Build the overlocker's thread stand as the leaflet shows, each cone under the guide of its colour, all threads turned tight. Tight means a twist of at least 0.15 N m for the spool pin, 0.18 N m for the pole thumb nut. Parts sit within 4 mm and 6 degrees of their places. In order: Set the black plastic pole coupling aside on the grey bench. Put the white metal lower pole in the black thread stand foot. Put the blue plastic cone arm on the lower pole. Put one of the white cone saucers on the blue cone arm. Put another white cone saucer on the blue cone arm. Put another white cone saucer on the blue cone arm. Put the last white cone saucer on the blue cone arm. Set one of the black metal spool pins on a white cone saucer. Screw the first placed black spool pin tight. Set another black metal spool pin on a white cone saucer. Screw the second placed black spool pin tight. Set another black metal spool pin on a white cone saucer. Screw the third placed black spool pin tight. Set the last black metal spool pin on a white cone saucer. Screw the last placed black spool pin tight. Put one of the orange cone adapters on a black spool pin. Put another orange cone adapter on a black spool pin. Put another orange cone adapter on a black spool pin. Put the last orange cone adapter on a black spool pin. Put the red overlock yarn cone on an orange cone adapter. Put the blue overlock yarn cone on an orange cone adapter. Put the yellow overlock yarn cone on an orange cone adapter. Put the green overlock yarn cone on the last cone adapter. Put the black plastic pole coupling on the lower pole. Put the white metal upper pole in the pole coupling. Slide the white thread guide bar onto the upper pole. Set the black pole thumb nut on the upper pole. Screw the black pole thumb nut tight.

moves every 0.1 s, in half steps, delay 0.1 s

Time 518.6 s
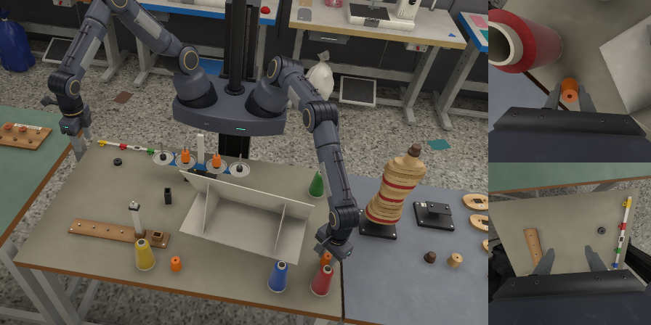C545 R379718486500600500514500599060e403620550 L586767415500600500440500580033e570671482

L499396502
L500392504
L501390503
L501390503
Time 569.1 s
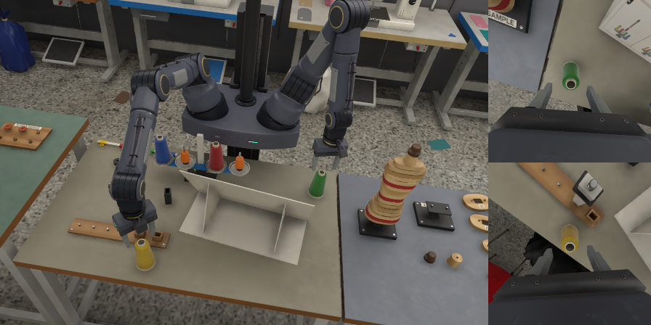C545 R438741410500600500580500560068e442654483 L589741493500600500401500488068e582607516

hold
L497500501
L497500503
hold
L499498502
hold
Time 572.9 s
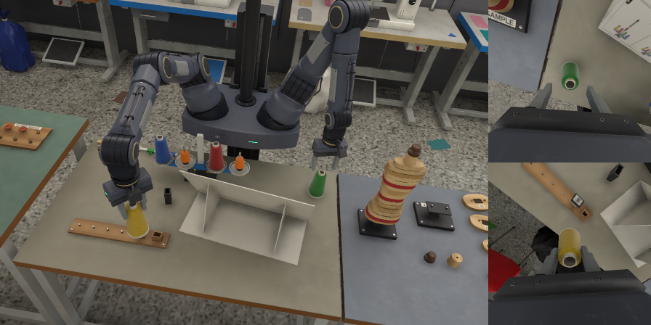C545 R439706410500600501580500560044e445643488 L589741493500600500401500488068e582607516

R525404534500496500500
R540416551500490500500
R552440568500482500500
R559466578500478500500
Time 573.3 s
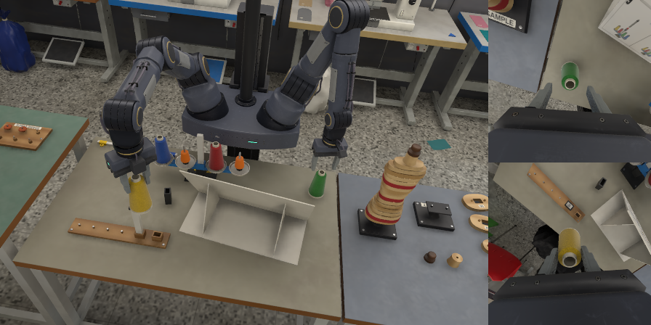C545 R444685416500600500578500563044e447632495 L589741493500600500401500488068e582607516

R565482585500478500500
R566494587500480500500
R568498588501478498500
R568498588501478498500
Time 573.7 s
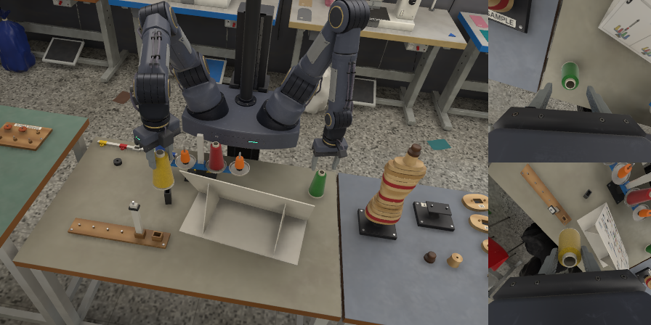C545 R458681434499600500566501575044e447616512 L589741493500600500401500488068e582607516

R567498585500480500500
R566498587500480500500
R568498588502480501500
R566498587503480499500
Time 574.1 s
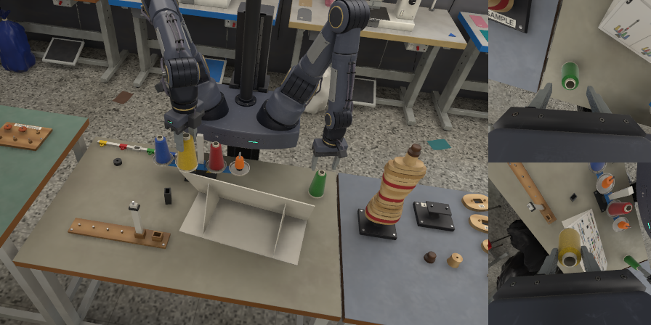C545 R473681453500600499553501585044e446608526 L589741493500600500401500488068e582607516

R566498587501478498500
R566496587500478500500
R566496587500480500500
R566498587500480500500
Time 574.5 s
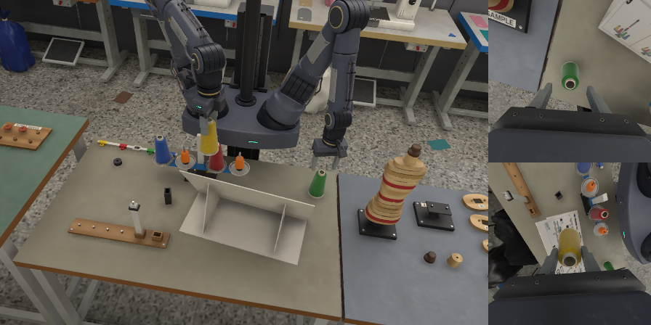C545 R487681471500600500539501592044e446605536 L589741493500600500401500488068e582607516

R566502587501478498500
R565508585503478499500
R562528581502478501500
R556550570500480500500
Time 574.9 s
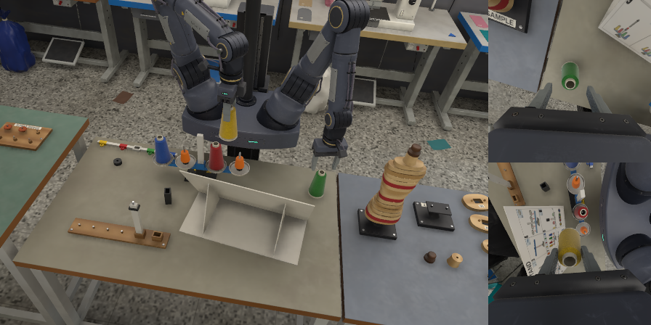C545 R502682490500600500524500597044e447603542 L589741493500600500401500488068e582607516

R541572553501486498500
R524588536
R511598520
R503594508e541506463
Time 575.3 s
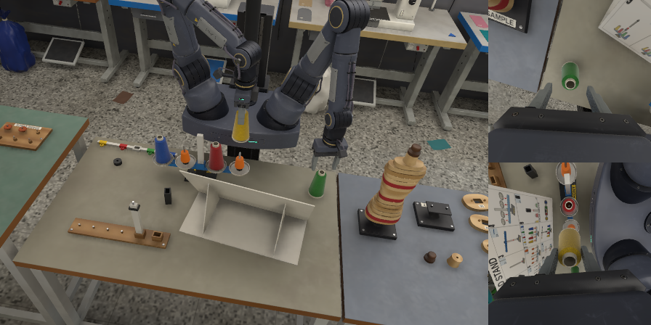C545 R511697502500600500513500599044e452603538 L589741493500600500401500488068e582607516

R501568503e534506470
R499540502
R497518501
hold
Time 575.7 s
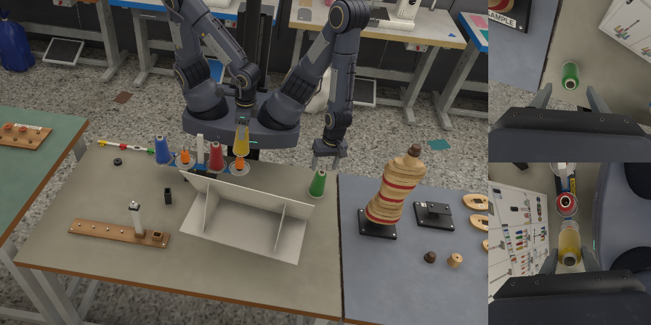C545 R512713503500600501514499599044e459605531 L589741493500600500401500488068e582607516

R499498504
hold
hold
hold
R499512502
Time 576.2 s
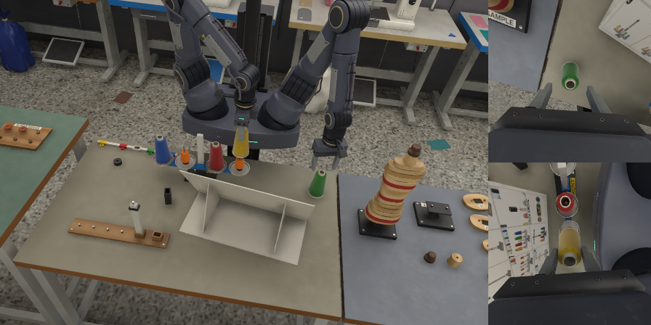C545 R512714503500600500514500599044e459605531 L589741493500600500401500488068e582607516

R497530501
R497550503499500497500
R495564502500500496500
R495568502500500496500
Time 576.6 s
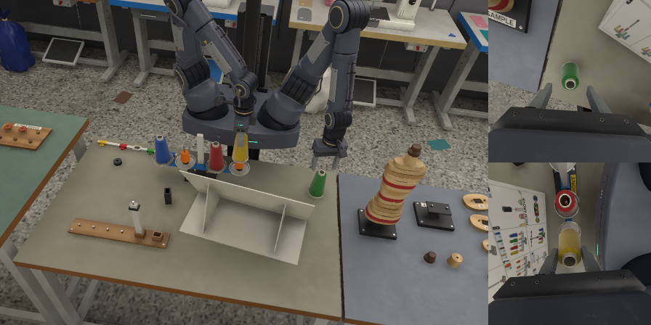C545 R512722503501600500514500599044e462606527 L589741493500600500401500488068e582607516

R497558503
R499540504499500497500
R499524504
R499514502499500502500
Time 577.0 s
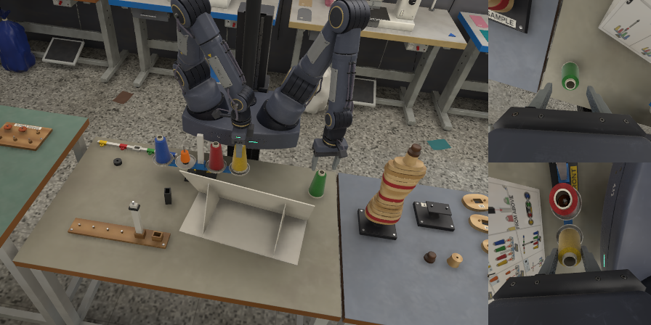C545 R511734503504600500514499599044e469610520 L589741493500600500401500488068e582607516

R502512501
R502508501499500504500
R501506503
R501502503501500503500
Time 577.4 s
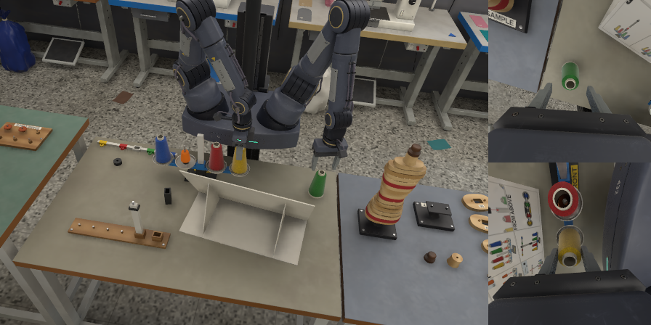C545 R512737503501600500514500599044e473611518 L589741493500600500401500488068e582607516

R501500503
R499500502
hold
hold
hold
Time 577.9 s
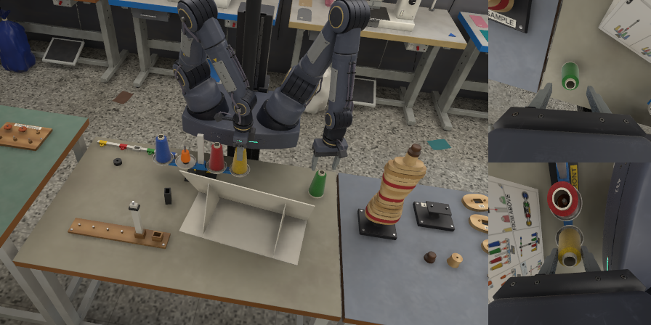C545 R512737503500600501514499599044e474612517 L589741493500600500401500488068e582607516

hold
hold
R497500501
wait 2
R499500502499500502516 L497512501
L497528501
L497546503
L497556503
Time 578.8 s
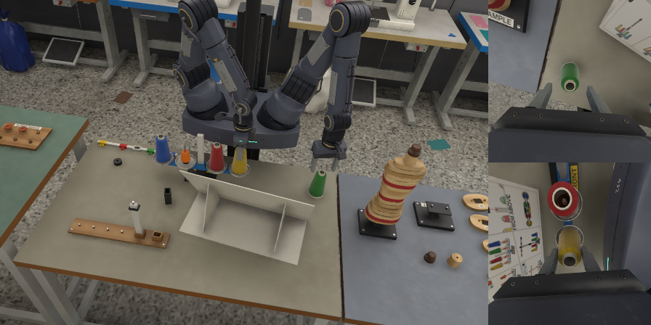C545 R512737503500600500514500599044e474612517 L589744493500600500401500488068e582609511

L497546501
R499498504 L499528502
R499484504 L499512502
R499466502 L499502502500500500460
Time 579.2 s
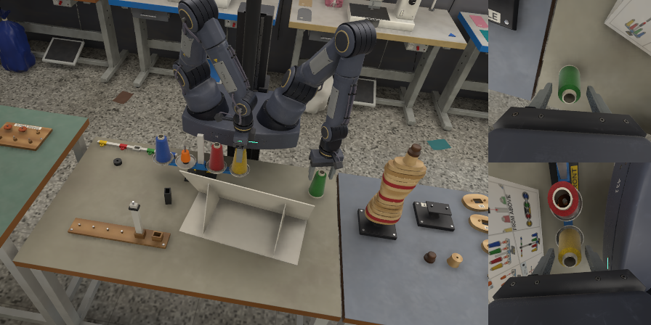C545 R512737503500600500514500599060e474612517 L588754493500600500401500488068e585617499

R497438501 L497498501500500500460
R495416502 L497498501500500500460
R485406500
R466414499 L499498502498500499468
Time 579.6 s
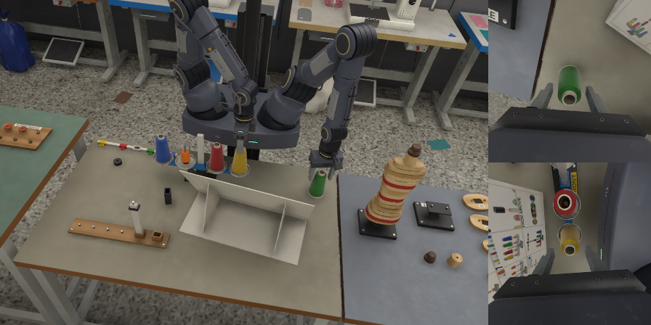C545 R512725503500600500514500599060e465607525 L588754493500600500401500488057e586618498

R435444495
R406480492500500500500
R392500489
R392504489
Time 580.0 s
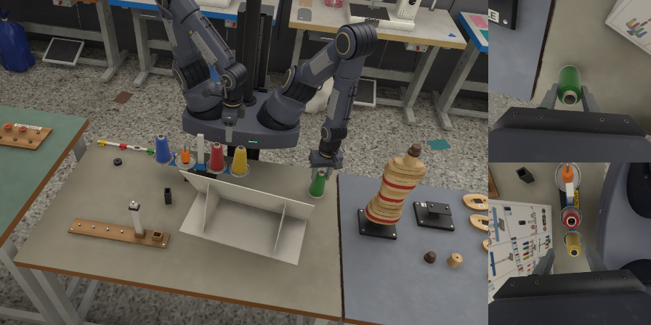C545 R499712501500600500514500599060e450604537 L588754493500600500401500488043e586618499

R392504489
R396504490
R392504489
R394504490
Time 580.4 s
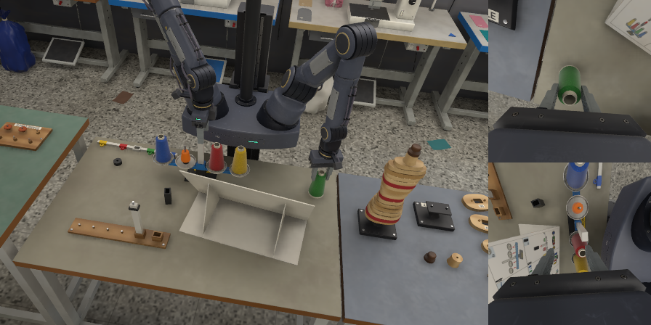C545 R475713498500600500514500599060e439604546 L588754493500600500401500488043e586618499

R394504490
R397504489
R392504489
R392504489
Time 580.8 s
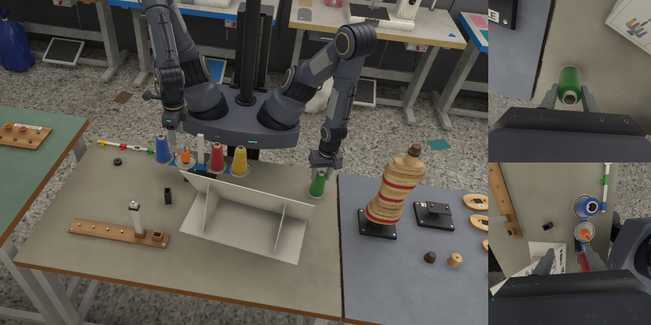C545 R452715495500600500514500599060e435605552 L588754493500600500401500488043e586618498

R397504489
R397506489
R392506489
R395504488
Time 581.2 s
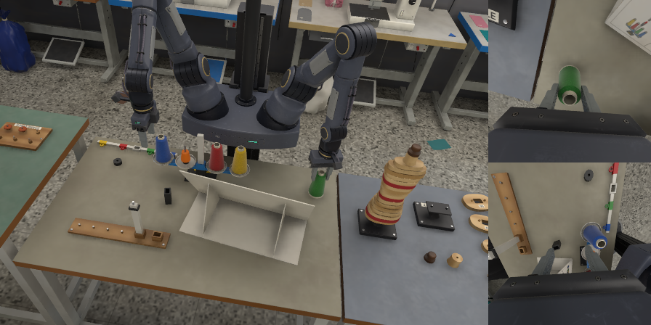C545 R429716493500600500514500599060e433606552 L588754493500600500401500488043e586618498

R395504488
R395504488
R394504490
R394504490
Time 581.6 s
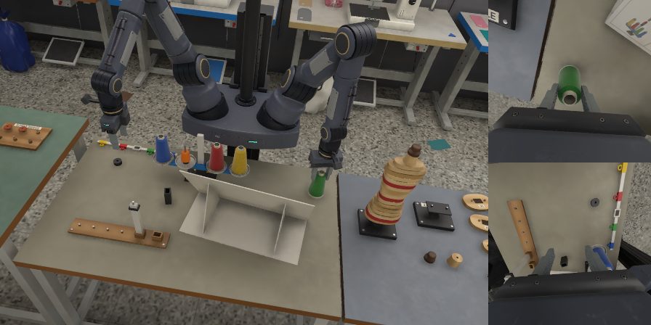C545 R406717490500600500514500599060e429608545 L588754493500600500401500488043e586618499

R400504490
R411504490
R434502493
R458500498
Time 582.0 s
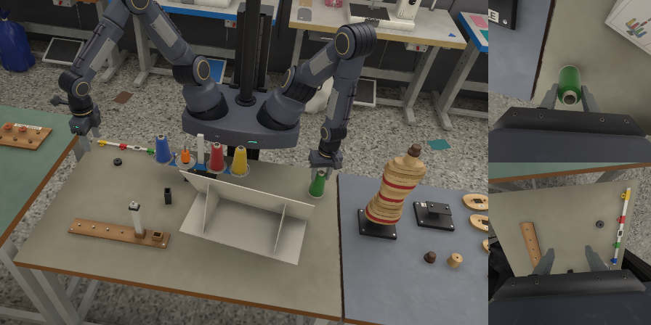C545 R384718487500600500514500599060e422614537 L588754493500600500401500488043e586618499

R480498501
R496498500
hold
hold
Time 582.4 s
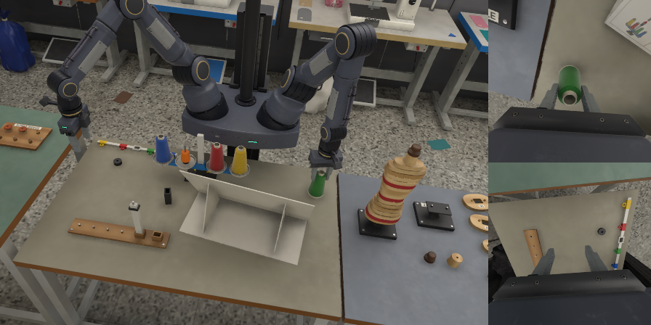C545 R378718486500600500514500599060e420615535 L588754493500600500401500488043e586618499

hold
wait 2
R504498501
hold
hold
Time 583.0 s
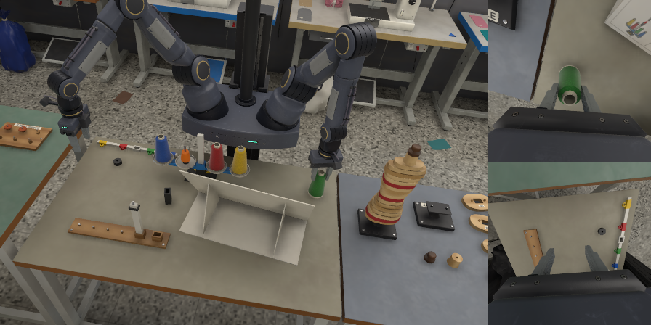C545 R378718486500600500514500599060e420615535 L588754493500600500401500488043e586618499

hold
L501484503
L501464503
L502434501
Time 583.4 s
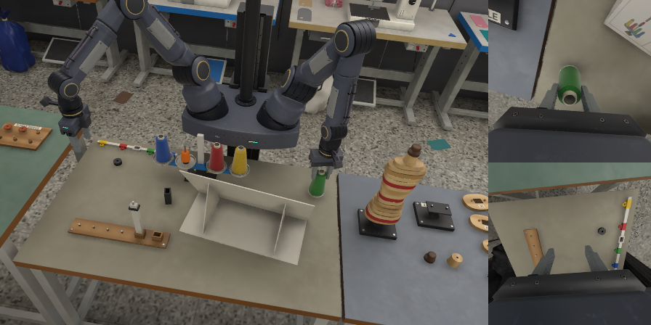C545 R378718486500600500514500599060e420615535 L588752493500600500401500488043e585617500

L502410501
L495398502e500446644
L487400506502500501500e551474663
L475408507502506501500e588506656
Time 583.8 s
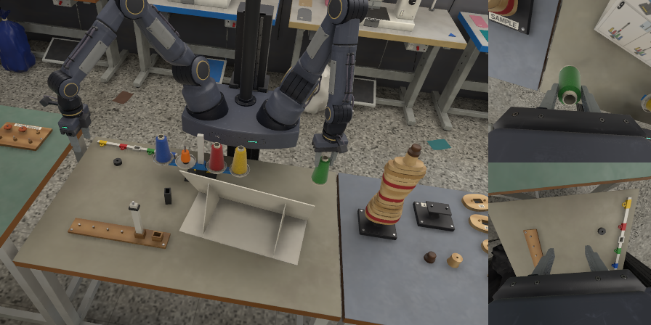C545 R378718486500600500514500599060e420615535 L587733493500600500401500488043e582605524

L462420508500514500500
L448436507499524497500
L434454508500534500500
L420466511500538500500
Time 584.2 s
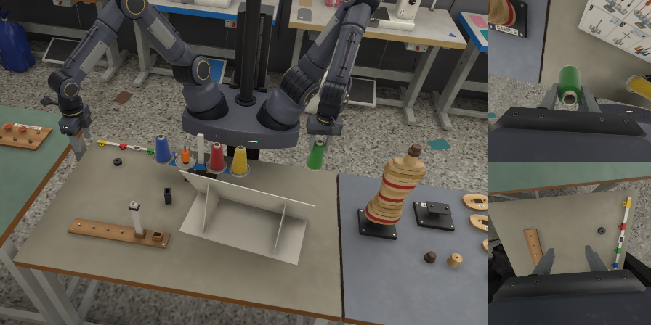C545 R378718486500600500514500599060e420615535 L577717495501600500400501502043e599608550

L413474512500538500500
L410476513500538500500
L410476513499536502500
L410476513501536503500
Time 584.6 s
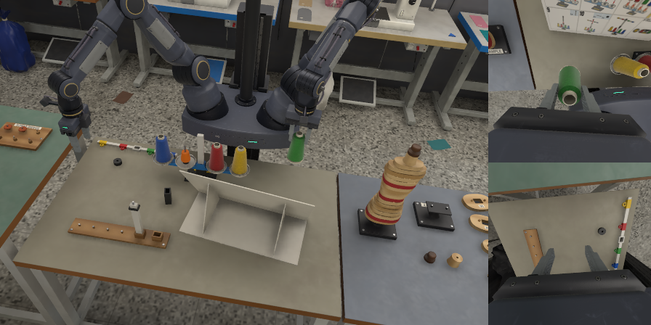C545 R378718486500600500514500599060e420615535 L558711497501600500405501530043e599608548

L410476513501538503500
L409476513499538502500
L408476515500538500500
L408476515502538501500
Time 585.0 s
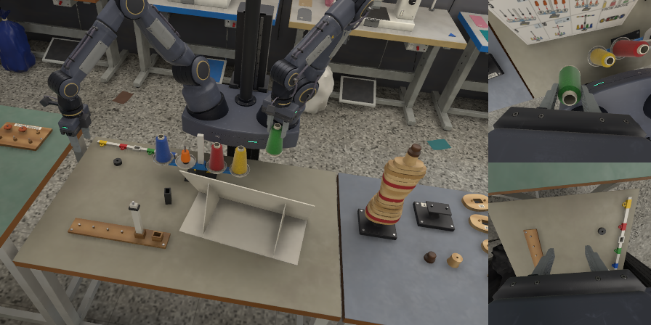C545 R378718486500600500514500599060e420615535 L539706500501600500417501556043e591605541

L409476513501538503500
L409476513499538502500
L410476513499536502500e434490486
L409474513501536503500
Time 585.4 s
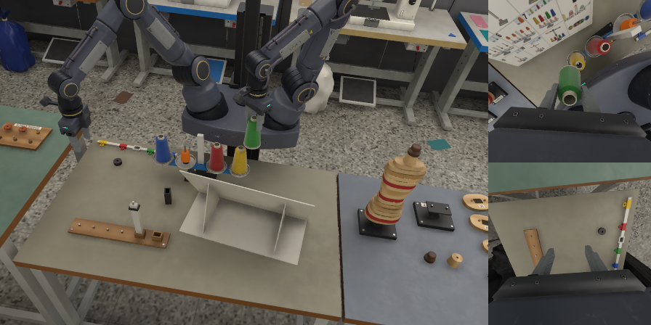C545 R378718486500600500514500599060e420615535 L519701502501600500436501577043e579602535

L409474511499538502500
L411476512500538500500
L414478515500536500500
L413476512499536502500
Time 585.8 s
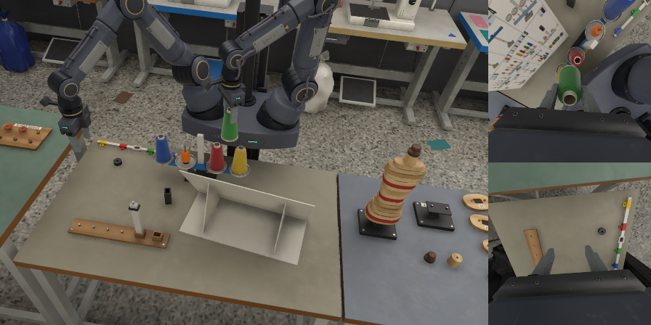C545 R378718486500600500514500599060e420615535 L498696505501600500460500592043e564601532

L413476512501536503500
L415478513502538501500
L419484513500536500500
L428494512499536502500
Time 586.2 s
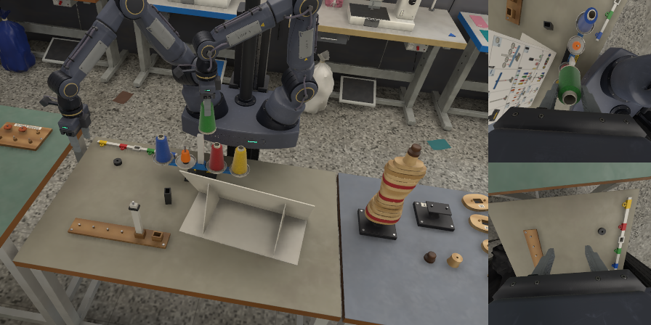C545 R378718486500600500514500599060e420615535 L479691507501600500488500599043e549603529

L435506511499536502500e443516492
L441530508499528502500
L447554509499518502500
L463576507500510500500
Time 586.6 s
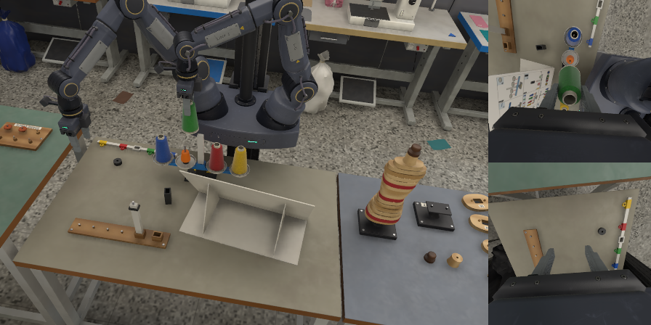C545 R378718486500600500514500599060e420615535 L464696509500600500511500599043e536606526

L481586503
L495570502
L501544503
L504520501499500502500
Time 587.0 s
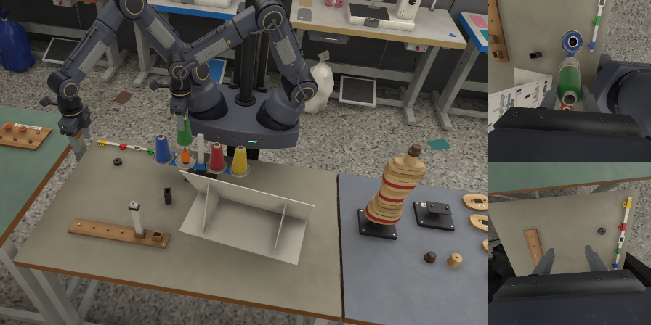C545 R378718486500600500514500599060e420615535 L460712509501600500514500599043e525612523

L504506501
hold
hold
L502508501
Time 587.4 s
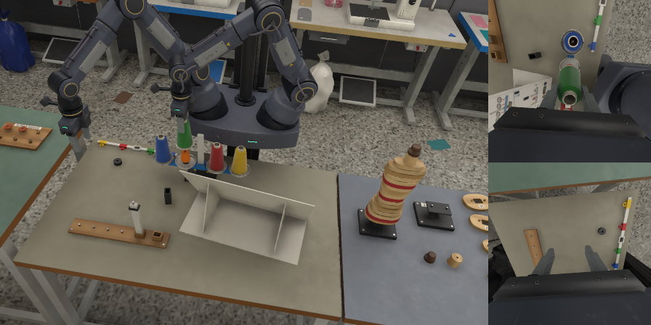C545 R378718486500600500514500599060e420615535 L460714509500600500514500599043e524612523

L504522501
L504542501
L503556503
L503562503
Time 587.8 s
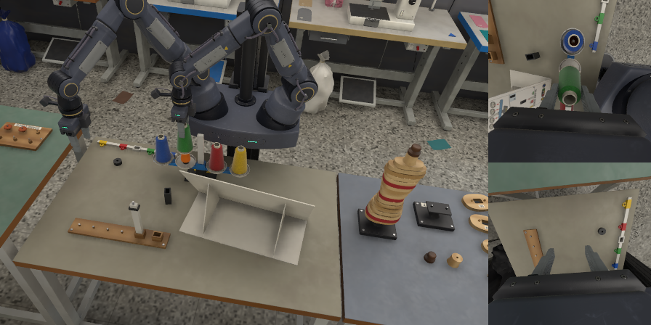C545 R378718486500600500514500599060e420615535 L460721509500600500514500599043e522614522

L503562503
L504552501
L504542501
L502526501
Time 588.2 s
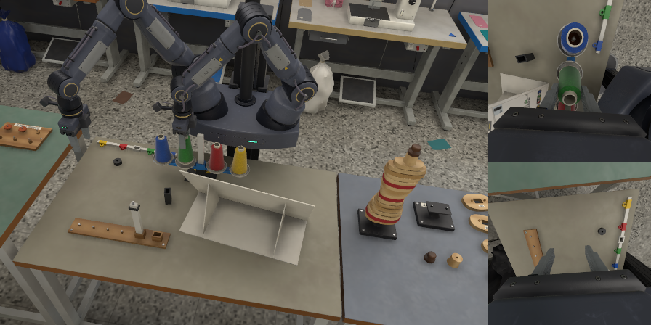C545 R378718486500600500514500599060e420615535 L460734510500600500514500599043e515619520

L502514501
L502506501
hold
hold
